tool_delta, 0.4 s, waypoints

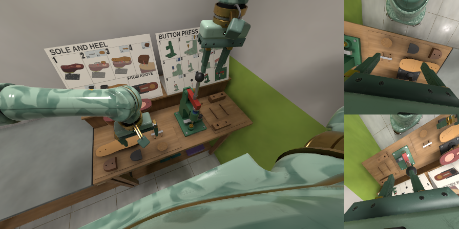R 128 214 341, -1 100 0, -99 -1 -10, 41. L -121 420 189, 0 100 0, -94 1 -35, 110. Base. Camera 602, 0 81 59, 100 0 0

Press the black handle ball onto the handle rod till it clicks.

R521424506501500500500 L500500500 B500500500
